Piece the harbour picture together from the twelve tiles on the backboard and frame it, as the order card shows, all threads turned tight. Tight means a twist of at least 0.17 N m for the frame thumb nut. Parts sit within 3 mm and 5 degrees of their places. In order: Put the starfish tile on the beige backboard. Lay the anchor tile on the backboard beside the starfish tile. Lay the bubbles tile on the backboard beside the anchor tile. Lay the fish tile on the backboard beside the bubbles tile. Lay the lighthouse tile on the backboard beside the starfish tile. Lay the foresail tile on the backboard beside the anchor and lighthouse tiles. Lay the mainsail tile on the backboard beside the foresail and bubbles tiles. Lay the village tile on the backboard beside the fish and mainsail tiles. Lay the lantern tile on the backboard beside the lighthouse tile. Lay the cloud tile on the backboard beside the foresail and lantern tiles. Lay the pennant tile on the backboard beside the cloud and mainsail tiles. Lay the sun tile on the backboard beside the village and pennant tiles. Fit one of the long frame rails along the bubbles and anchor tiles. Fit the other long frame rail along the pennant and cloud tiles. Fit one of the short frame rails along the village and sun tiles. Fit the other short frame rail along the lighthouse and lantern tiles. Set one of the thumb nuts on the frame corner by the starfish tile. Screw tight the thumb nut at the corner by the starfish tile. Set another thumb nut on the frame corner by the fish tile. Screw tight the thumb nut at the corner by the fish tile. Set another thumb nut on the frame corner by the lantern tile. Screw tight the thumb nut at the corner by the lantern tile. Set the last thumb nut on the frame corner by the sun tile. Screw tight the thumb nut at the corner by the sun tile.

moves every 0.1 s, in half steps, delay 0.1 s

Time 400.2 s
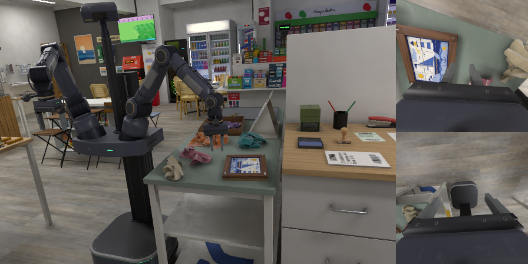C517 R340576533500600500405500531110e319495606 L515619550500600500401500511035e464509581

L499498504 B484498500
B478498500
B472498500
B468497500
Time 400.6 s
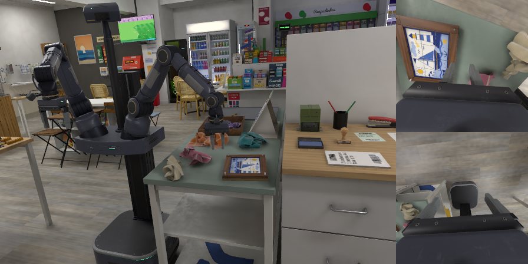C517 R341576540500600500405500531110e320495612 L516619558500600500401500511035e465509587

B464496500
B458496500
B453496500
L499498504 B449496500
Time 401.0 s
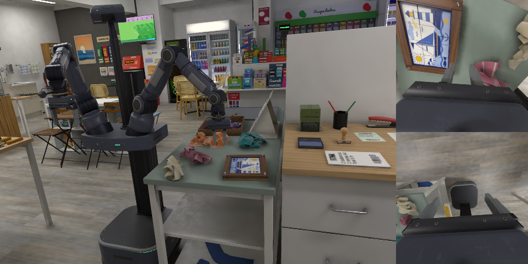C517 R345576556500600500405500531110e324495626 L520619573500600500401500511035e469509602

B445495501
B441495501
B438494500
B434494500
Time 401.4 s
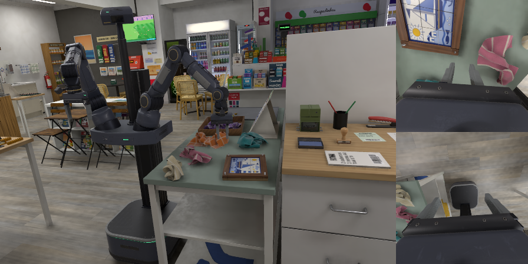C517 R350576579500600500405500531110e329495649 L525619597500600500401500510035e474509624

B432494500
B431494500
B428493500
B426493501
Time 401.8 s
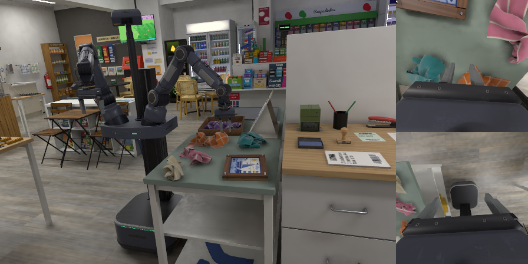C517 R357576608500600500405500531110e335495677 L532619626500600500401500511035e480509652

B425493501
B425493500
B425493500
B425494500
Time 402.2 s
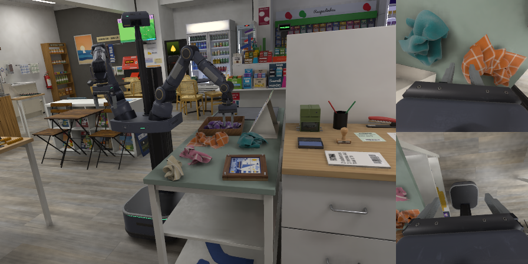C517 R365576643500600500405500530110e344495716 L540619661500600500401500510035e489509692

B425494500
B426493500
B426493501
B429493501
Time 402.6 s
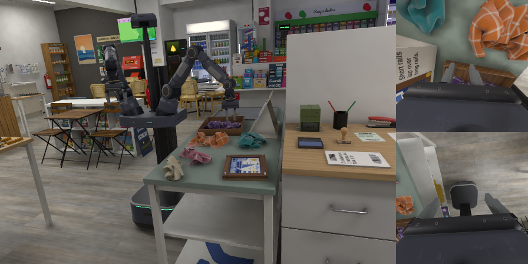C517 R371576671500600500405500530110e349495739 L546619689500600500401500510035e494509715

B430494500
B432494500
B435494500
B439494500
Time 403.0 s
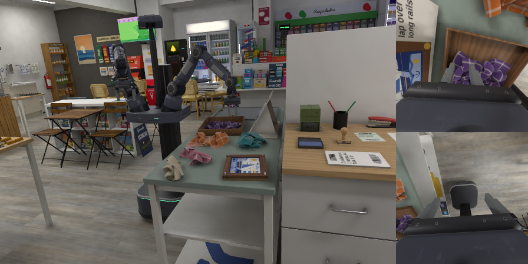C517 R377576699500600500405500530110e356495768 L552619718500600500401500510035e501509744

B443495500
B446495500
B451496500
B456496501
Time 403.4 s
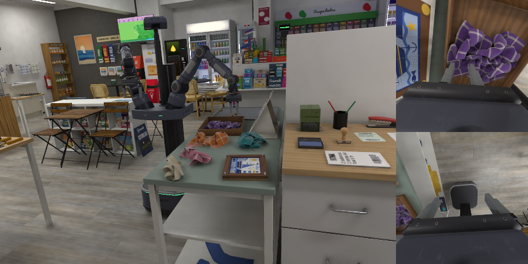C517 R383576725500600500405500530110e362495798 L558619744500600500401500510035e507509774

B459496501
B465497500
B469498500
B475498500
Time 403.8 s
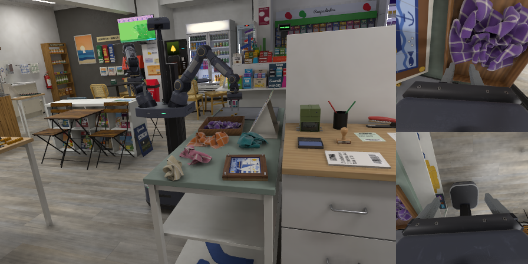C517 R386576739500600500405500530110e365495810 L561619758500600500401500510035e510509786

B480498500
B486498500
B492499500
hold
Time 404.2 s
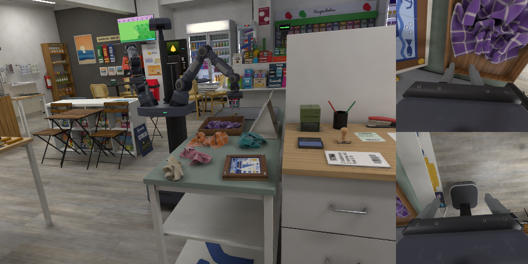C517 R388576747500600500405500530110e367495818 L563619765500600500401500510035e512509795

hold
hold
hold
hold
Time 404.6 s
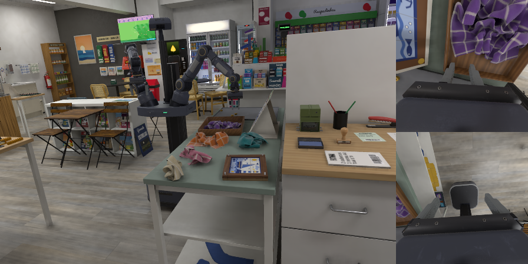C517 R388576747500600500405500530110e367495819 L563619765500600500401500510035e512509795

L499498509500496500500
L499498516500490500500
L499500538500474500500
L499500562500458500500
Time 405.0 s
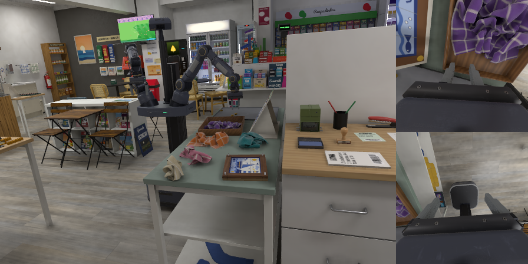C517 R388576747500600500405500530110e367495819 L563619769500600501400500501035e512508796

L500504587498440499500
L498510603498426499500
L499518613500420500500
L498524617500418500500
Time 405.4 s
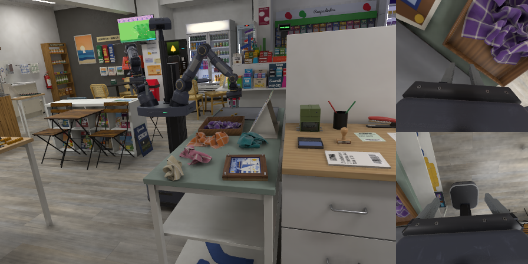C517 R388576747500600500405500530110e367495819 L563621786500600500409500459035e510506800

L499530615500418500500
L499534615500418500500
L499542613500420500500
L499546608500424500500
